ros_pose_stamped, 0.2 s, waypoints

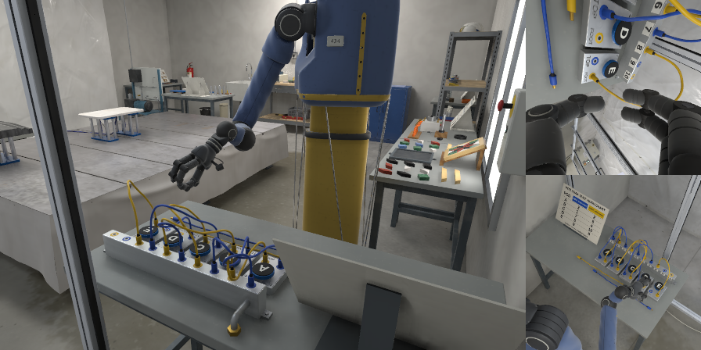R 605 -574 169, 56 -54 -63, 73 -2 68, 25, tips 0 -24 159, 15 22 160, -15 23 160. Base. Camera 1641 -108 605, -93 -15 -34, -16 99 0
pose: {position: {x: 0.6049, y: -0.5744, z: 0.1693}, orientation: {x: 0.712, y: 0.554, z: 0.065, w: 0.426}}
gripper: {position: 0.0246}
thumb: {thumb_x: 0.0000, thumb_y: -0.0244, thumb_z: 0.1587}
index: {index_x: 0.0152, index_y: 0.0224, index_z: 0.1599}
middle: {middle_x: -0.0152, middle_y: 0.0229, middle_z: 0.1601}
base: {forward: 0.0000, left: 0.0000, turn_left: 0.000}

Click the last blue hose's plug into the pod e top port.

pose: {position: {x: 0.5904, y: -0.5826, z: 0.1622}, orientation: {x: 0.736, y: 0.572, z: 0.055, w: 0.358}}
thumb: {thumb_x: 0.0000, thumb_y: -0.0249, thumb_z: 0.1582}
middle: {middle_x: -0.0152, middle_y: 0.0224, middle_z: 0.1596}
